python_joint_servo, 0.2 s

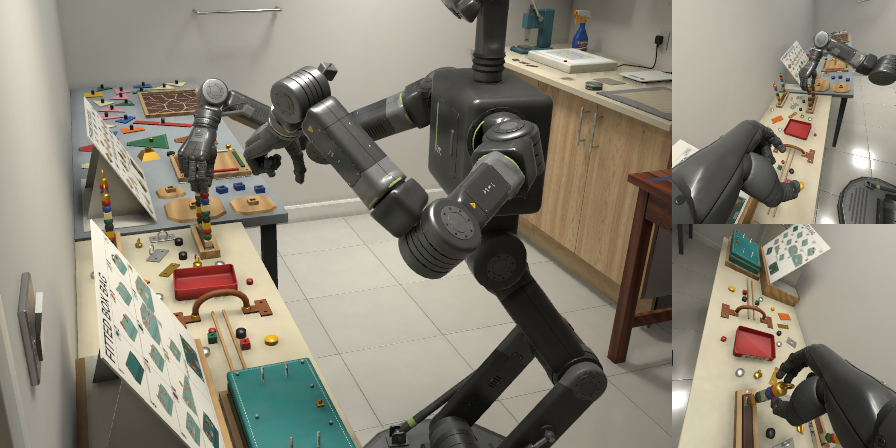R joints 58 23 -12 61 59 -99 -57, 589 -258 185, 0 0 -100, 40 92 0, 26, tips 15 26 124, 24 68 126, 7 68 126, -10 40 65, -22 39 60. L joints 74 52 -39 99 103 -91 15, 431 203 375, -27 -28 -92, -76 65 2, 29, tips 15 -16 124, 15 -78 125, 6 -44 74, -10 -41 66, -22 -39 59. Torso joints 345. Base. Camera 524 1438 826, -14 -90 -41, -99 15 1
right.servo_j([1.021, 0.397, -0.209, 1.067, 1.036, -1.725, -0.991])
right.gripper.move(0.026)
right.move_thumb(0.015, 0.026, 0.124)
right.move_index(0.024, 0.068, 0.126)
right.move_middle(0.007, 0.068, 0.126)
right.move_ring(-0.010, 0.040, 0.065)
right.move_little(-0.022, 0.039, 0.060)
left.servo_j([1.298, 0.911, -0.673, 1.734, 1.799, -1.593, 0.255])
left.gripper.move(0.029)
left.move_thumb(0.015, -0.016, 0.124)
left.move_index(0.015, -0.078, 0.125)
left.move_middle(0.006, -0.044, 0.074)
left.move_ring(-0.010, -0.041, 0.066)
left.move_little(-0.022, -0.039, 0.059)
torso.move(0.345)
base.move(0.000, 0.000, 0.000)

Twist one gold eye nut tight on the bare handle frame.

right.servo_j([1.023, 0.396, -0.208, 1.061, 1.036, -1.726, -0.993])
right.gripper.move(0.027)
right.move_ring(-0.010, 0.040, 0.066)
right.move_little(-0.021, 0.039, 0.060)
left.servo_j([1.298, 0.910, -0.673, 1.733, 1.799, -1.593, 0.255])
left.gripper.move(0.030)
left.move_index(0.015, -0.077, 0.125)
left.move_middle(0.006, -0.043, 0.074)
left.move_ring(-0.010, -0.041, 0.065)
left.move_little(-0.021, -0.039, 0.059)
